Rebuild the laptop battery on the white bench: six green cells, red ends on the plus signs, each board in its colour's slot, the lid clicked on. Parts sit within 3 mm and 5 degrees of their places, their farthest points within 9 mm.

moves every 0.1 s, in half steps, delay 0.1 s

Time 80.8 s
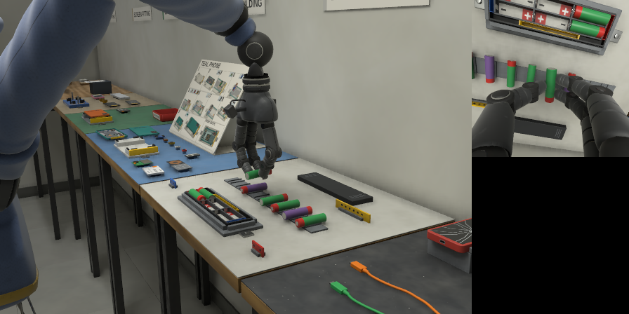C515 R509584528500600500439500579013t500482676i515518678m485517678e456477433

R447496463499424498500
R444498463497424500500
R446498464498424501500
R447498463498422501500
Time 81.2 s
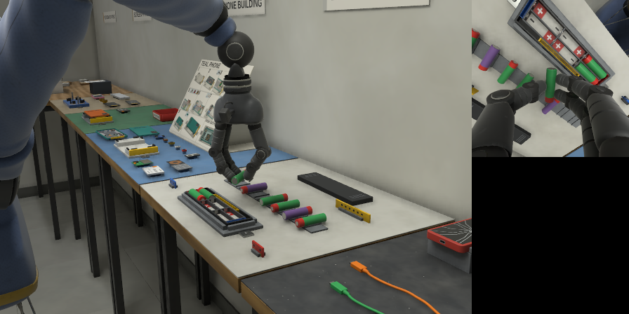C515 R497584520500600500405500530013t500482676i515518678m485517678e447478421

R447498463498422501500e471516451
R450500466499426498500e460500460
R455508470499434498500e453486474
R464514478498450501500e470494478
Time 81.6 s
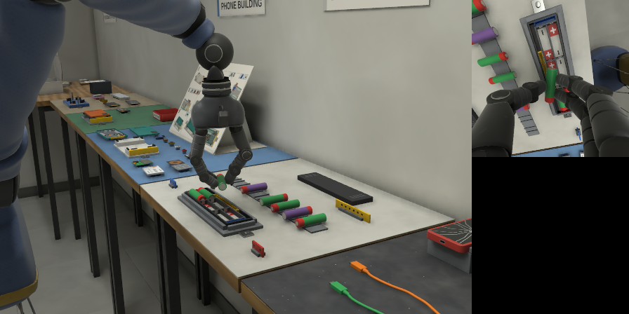C515 R488584513500600500402500482013t500482676i515518678m485517678e441479414

R475522484498466501500
R488520492500482500500
hold
hold
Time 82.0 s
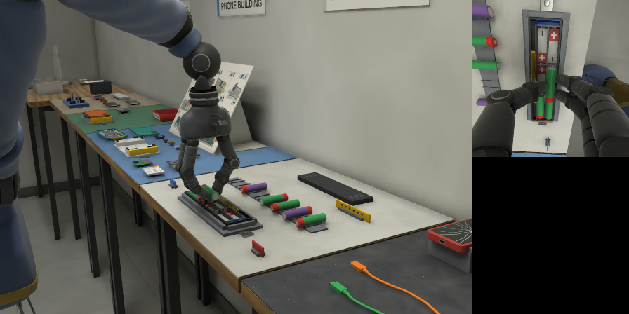C515 R483588509500600500410500456013t500482676i515518678m485517678e437479411

hold
hold
R496502501498500501500
R496508501
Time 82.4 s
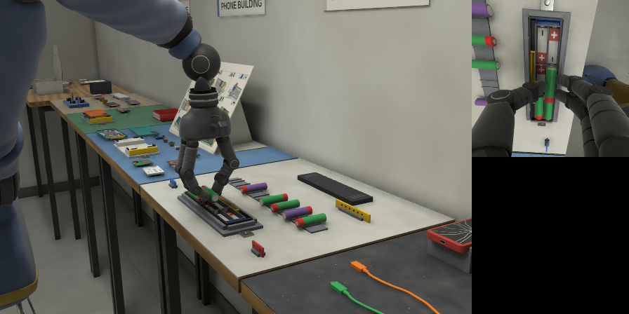C515 R482588509500600500410500455013t500482676i515518678m485517678e437479410

R497514503
R497516503
R496514501
R496510501
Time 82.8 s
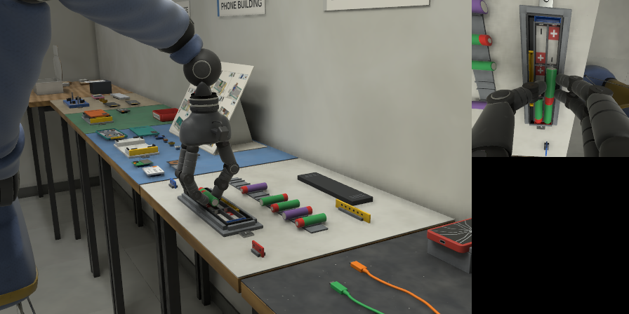C515 R482592509500600499410499455013t500482676i515518678m485517678e439479411

hold
hold
hold
Rt500503499i500497499m500497499
Rt500499500i500499500m500499500
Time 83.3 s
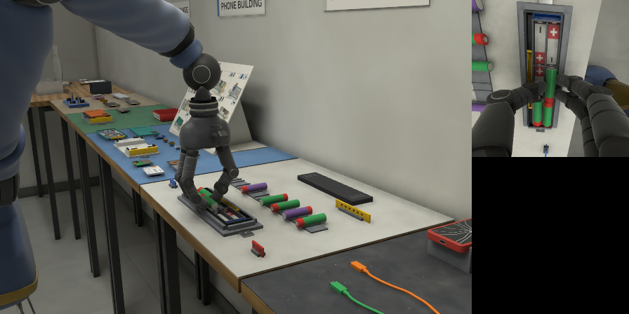C515 R482593509500600499411500455013t500482676i515518678m485517678e440480411

Rt500498500i500502500m500502500
Rt500498500i500503500m500503500
hold
hold
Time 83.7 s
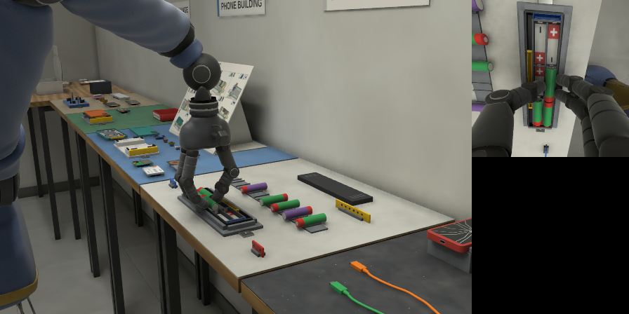C515 R482593509500600500411500455017t500480676i515519678m485519678e440480411

R498492501t500499500m500501500
R498484501t500498500i500501500m500501500
R503476503
R511472507m500501500
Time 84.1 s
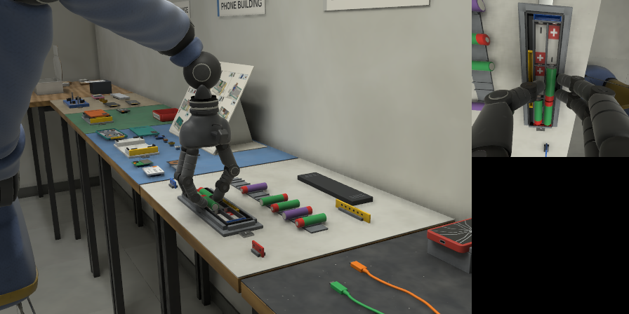C515 R482592509500600500410499455020t500478676i515521678m485520678e439479411

R516478510
R517492512
R512506508
R504514505
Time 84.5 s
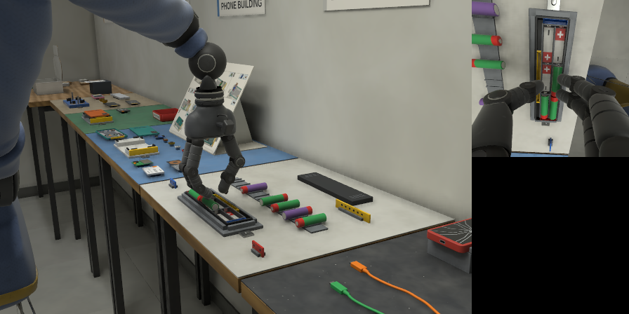C515 R485588511500600499411499455022t500477676i515521678m485521678e439477414

R498514501
R497512500
R497510500i500501501m500501501
R497508500
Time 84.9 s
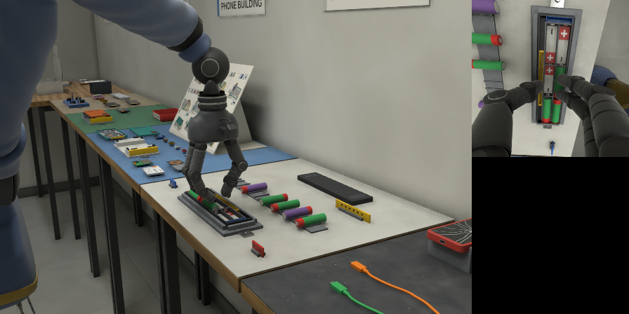C515 R486591512499600499411499455021t500477676i515521677m485521677e441478415

Ri500502501m500502501
hold
Ri500502502m500502502
R497498500i500503502m500502502
R500482500502498499500
R504468502502490499500m500502501
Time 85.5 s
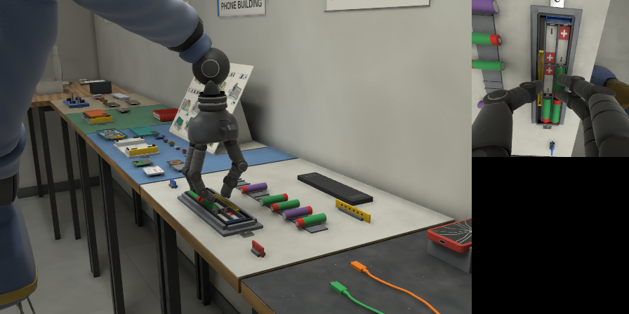C515 R486591512499600499411499455021t500477676i515521678m485521678e441477415

R512458506499476498500i500500499
R525466508499458498500i500499499m500499499
R538482513500440500500
R550494514500428500500
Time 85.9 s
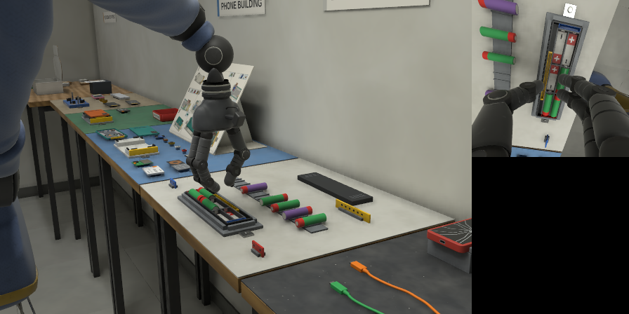C515 R489584513500600499419499441023t500477676i515522678m485522679e438474418

R553498514500424497500
R551498515500422497500e518494529
R551496515500422497500e539516517
R551496515502422499500e542520517
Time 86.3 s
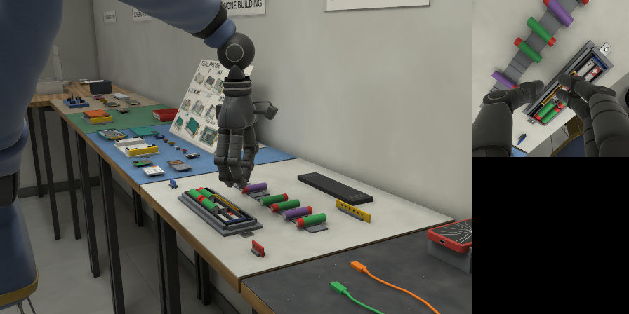C515 R501584515500600500462499408022t500477676i515522678m485521678e441470425

R553498514502420499500e531506526
R548502515500426497500e533510525
R543506515500434497500e539522517
R533518509499446498500e536524512
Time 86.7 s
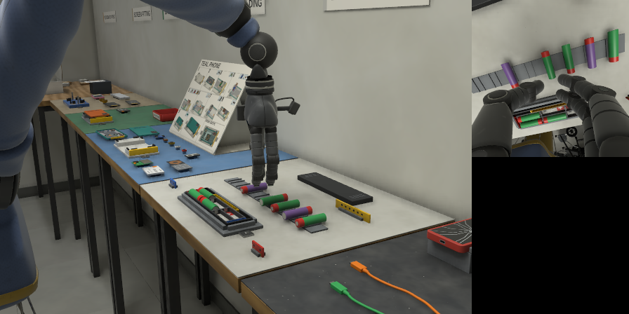C515 R512584519500600500517500401022t500477676i515522678m485521678e448472430

R523522507500464497500e526516510
R509518505500482497500
hold
R497500500500498500500
